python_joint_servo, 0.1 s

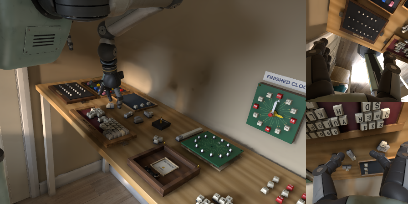R joints 99 10 -124 112 -62 -15 123, 448 -53 898, 21 -6 -98, 39 92 3, 60, tips 0 -40 145, 23 99 132, 0 38 147, -23 100 132. L joints -36 138 27 117 -55 24 -119, 477 321 1083, 0 0 -100, 0 -100 0, 126, tips 0 76 145, 23 -74 147, 0 -74 147, -23 -74 147. Torso joints 809. Base. Camera -318 -627 1317, 82 41 -39, 49 -86 12
right.servo_j([1.722, 0.170, -2.157, 1.962, -1.088, -0.262, 2.144])
right.gripper.move(0.060)
right.move_thumb(0.000, -0.040, 0.145)
right.move_index(0.023, 0.099, 0.132)
right.move_middle(0.000, 0.038, 0.147)
right.move_ring(-0.023, 0.100, 0.132)
left.servo_j([-0.632, 2.405, 0.468, 2.038, -0.961, 0.416, -2.084])
left.gripper.move(0.126)
left.move_thumb(0.000, 0.076, 0.145)
left.move_index(0.023, -0.074, 0.147)
left.move_middle(0.000, -0.074, 0.147)
left.move_ring(-0.023, -0.074, 0.147)
torso.move(0.809)
base.move(0.000, 0.000, 0.000)

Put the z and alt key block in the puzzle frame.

right.servo_j([1.738, 0.308, -2.176, 1.868, -1.024, -0.142, 1.949])
right.gripper.move(0.061)
right.move_index(0.023, 0.104, 0.128)
right.move_middle(0.000, 0.039, 0.147)
right.move_ring(-0.023, 0.104, 0.128)
left.servo_j([-0.626, 2.403, 0.466, 2.039, -0.965, 0.421, -2.087])
torso.move(0.806)
